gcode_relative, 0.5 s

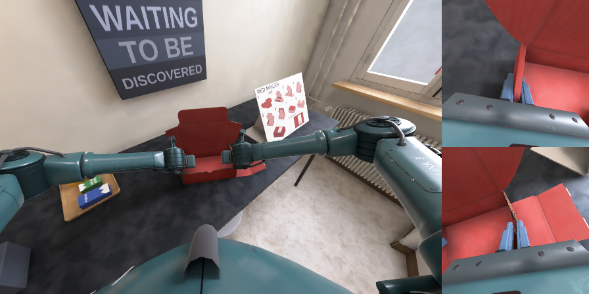R 545 -99 51, 64 0 -77, -2 -100 -2, 8. L 554 118 22, 60 4 -80, 4 -100 -1, 10. Base. Camera 108 -7 517, 74 -6 -67, -9 -100 0

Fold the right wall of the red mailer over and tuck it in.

T1 G91 G1 X-1.9 Y4.0 Z16.4 A0.2 B-2.5 C0.0 S8.6
T2 G91 G1 X3.0 Y4.8 Z1.2 A1.2 B1.8 C3.3 S0.0
M100 (base) 0.1 0.2 0.0
